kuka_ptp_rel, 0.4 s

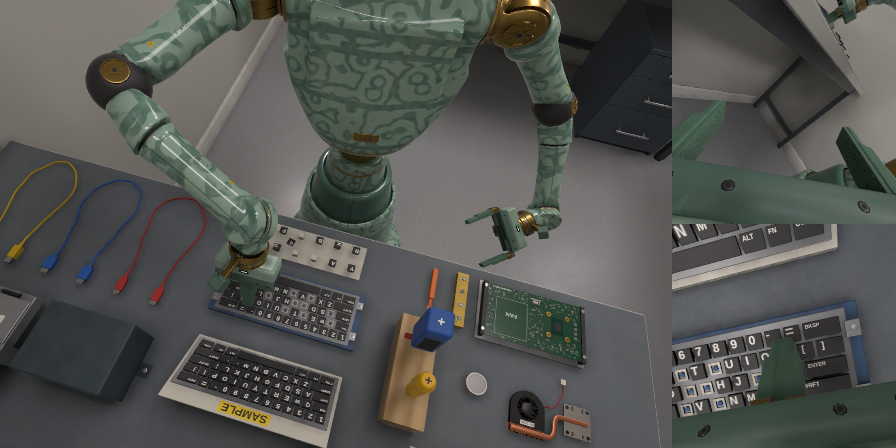R joints 91 38 -112 97 -140 72 62, 538 -208 883, 34 -6 -94, -19 -98 0, 0. L joints -8 43 -19 57 -55 93 -138, 280 331 747, 46 -88 -9, -74 -44 51, 110. Torso joints 355. Base. Camera 786 -64 1658, -49 2 -87, -8 99 7

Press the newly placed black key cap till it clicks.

R: PTP_REL {A1 3.15, A2 4.62, A3 -0.87, A4 11.85, A5 -3.82, A6 5.39, A7 4.20}
R: GRIP(26.0)
L: PTP_REL {A1 -0.06, A2 -0.01, A3 0.00, A4 -0.05, A5 0.00, A6 0.09, A7 -0.15}
